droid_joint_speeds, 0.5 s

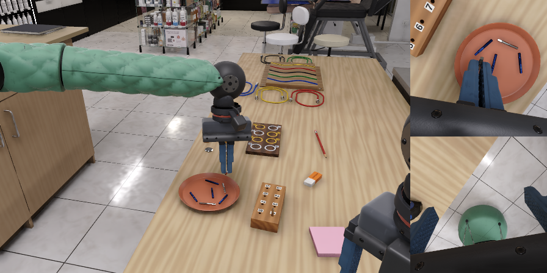R joints 89 38 -82 97 90 -97 59, 821 -144 208, 0 0 -100, 0 -100 0, 110. L joints 92 38 -101 67 106 -83 83, 962 318 89, -11 -16 -98, -84 55 0, 3. Torso joints 630. Camera 530 -210 547, 50 72 -48, 81 -58 -2

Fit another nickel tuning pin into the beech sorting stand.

[0.00, 0.00, 0.00, 0.00, 0.00, 0.00, 0.00, 0.00, -0.18, -0.17, 0.25, -0.49, 0.55, -0.22, -0.12, 1.00, -0.003]
